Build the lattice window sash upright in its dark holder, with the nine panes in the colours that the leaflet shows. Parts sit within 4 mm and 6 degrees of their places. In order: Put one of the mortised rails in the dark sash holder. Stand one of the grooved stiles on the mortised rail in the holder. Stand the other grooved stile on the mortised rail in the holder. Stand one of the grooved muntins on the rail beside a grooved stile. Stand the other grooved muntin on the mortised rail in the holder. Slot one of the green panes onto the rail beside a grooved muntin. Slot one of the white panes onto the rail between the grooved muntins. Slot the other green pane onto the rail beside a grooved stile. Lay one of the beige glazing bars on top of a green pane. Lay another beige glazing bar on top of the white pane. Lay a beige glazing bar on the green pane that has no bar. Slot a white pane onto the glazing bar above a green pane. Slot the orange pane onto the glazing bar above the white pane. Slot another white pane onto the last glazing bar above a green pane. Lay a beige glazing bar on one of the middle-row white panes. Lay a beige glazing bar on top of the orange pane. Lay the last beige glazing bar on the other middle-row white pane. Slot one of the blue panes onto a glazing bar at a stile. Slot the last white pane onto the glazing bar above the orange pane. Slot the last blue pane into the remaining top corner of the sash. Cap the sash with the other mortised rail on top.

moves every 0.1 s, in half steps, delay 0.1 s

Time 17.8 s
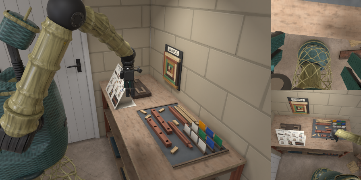C527 R487631505500600500514500401112e445512411

hold
R500496500
R500486500e500486500
R500474500e502472501
R500462500e500462500
R500454500e496458498
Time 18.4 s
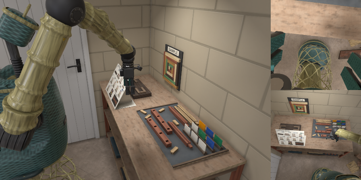C527 R487625505500600500514500401112e445506411

R500450500e497456496
R499452502e499458497
R499456502e500460500
R500460500e500460500
R500462500e500460500
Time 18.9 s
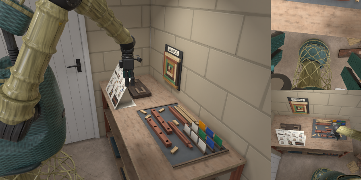C527 R487613505500600500514500401112e445495410

R500460500e500460500
R500460500e500460500
R500462500e500460500
R499462502e500460500
R499460502e500460500
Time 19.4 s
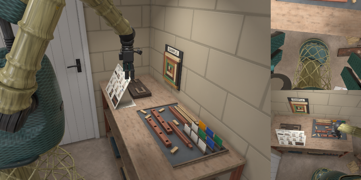C527 R487602505500600500514500401112e445483411

R500460500e500460500
R500466500e502462501
R500474500e505464504
R500486500e503478504
Re502494501
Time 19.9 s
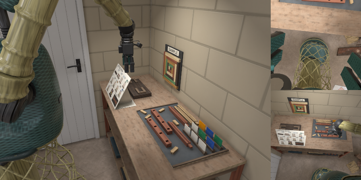C527 R487594505500600500514500401112e445474411

hold
hold
hold
hold
B500500502
B500500506
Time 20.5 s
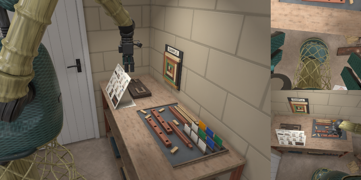C527 R487594505500600500514500401112e446474411

B500500512
B500500519
B500500525
R498500504 B500500530
B500500536
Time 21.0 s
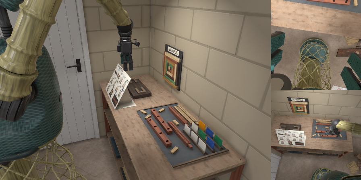C527 R484594514500600500521500402112e449474419

B500500542
B500500547
B500500552
R499500502 B500500556
B500500561
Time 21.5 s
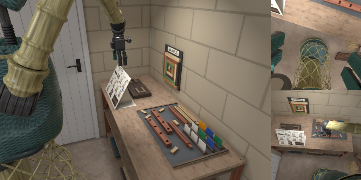C527 R470594537500600500538500407112e453474437

B500500566
B500500569
B500500572
B500500574
B500500578
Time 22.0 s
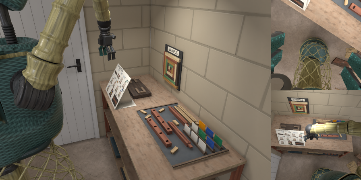C527 R444594565500600500561500421112e454474465

R498500501 B500500579
B500500581
B500500582
R497498499 B500500583
B500500583
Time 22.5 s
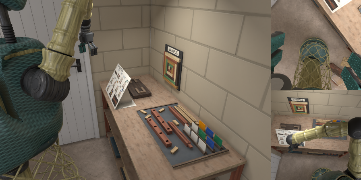C527 R405594587500600500582500443112e445474495

B500500584
B500500583
B500500582
B500500579
B500500578
